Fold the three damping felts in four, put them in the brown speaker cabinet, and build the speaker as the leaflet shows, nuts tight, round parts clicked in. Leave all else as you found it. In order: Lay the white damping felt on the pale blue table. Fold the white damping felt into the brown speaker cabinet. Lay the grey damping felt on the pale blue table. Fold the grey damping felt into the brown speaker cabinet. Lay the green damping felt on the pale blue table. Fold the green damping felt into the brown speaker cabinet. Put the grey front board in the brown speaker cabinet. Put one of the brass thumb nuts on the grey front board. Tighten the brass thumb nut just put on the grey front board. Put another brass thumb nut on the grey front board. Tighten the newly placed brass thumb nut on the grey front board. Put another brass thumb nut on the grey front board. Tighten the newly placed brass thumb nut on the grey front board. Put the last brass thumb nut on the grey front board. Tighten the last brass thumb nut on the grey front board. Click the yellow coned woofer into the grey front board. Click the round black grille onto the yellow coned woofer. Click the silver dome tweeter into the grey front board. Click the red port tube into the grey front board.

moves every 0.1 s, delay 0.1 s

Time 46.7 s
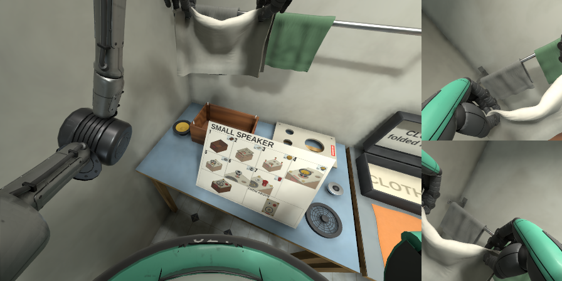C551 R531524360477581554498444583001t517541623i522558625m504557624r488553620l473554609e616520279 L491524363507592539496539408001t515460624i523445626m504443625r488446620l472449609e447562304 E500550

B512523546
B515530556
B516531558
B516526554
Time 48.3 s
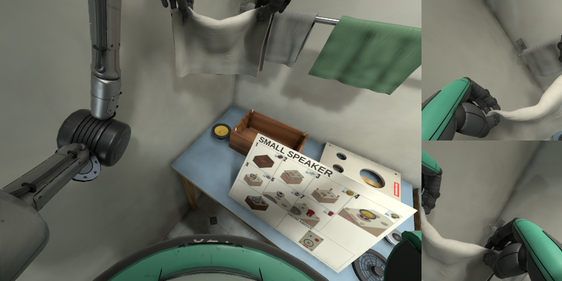C552 R530524358477581554498444583001t517541623i522558625m504556624r488553620l473554609e615519277 L490524361507592538496539408001t515460623i523445626m504443626r488446620l472449609e445563301 E500550

hold
hold
hold
hold
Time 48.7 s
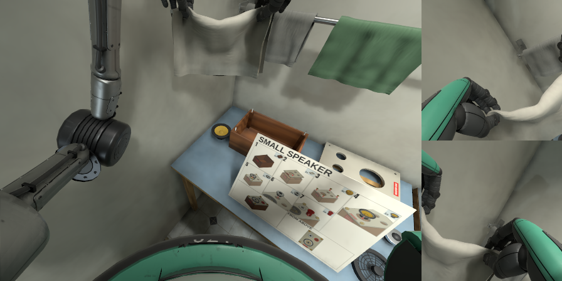C552 R530524358477581554498444583001t517541623i522558625m504556624r488553620l473554609e615519277 L490524361507592538496539408001t515460623i523445626m504443626r488446620l472449609e445563302 E500550

hold
hold
hold
hold
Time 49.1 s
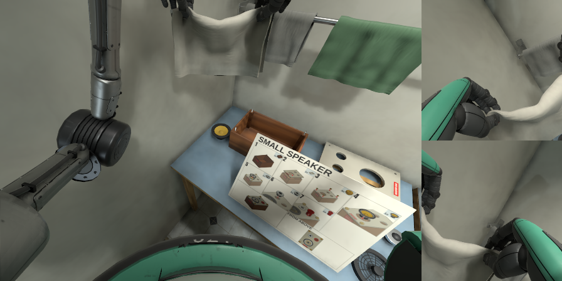C552 R530524358477581554498444583001t517541623i522558625m504556624r488553620l473554609e615519277 L490524361507592538496539408001t515460623i523445626m504443626r488446620l472449609e445563302 E500550

hold
hold
hold
hold
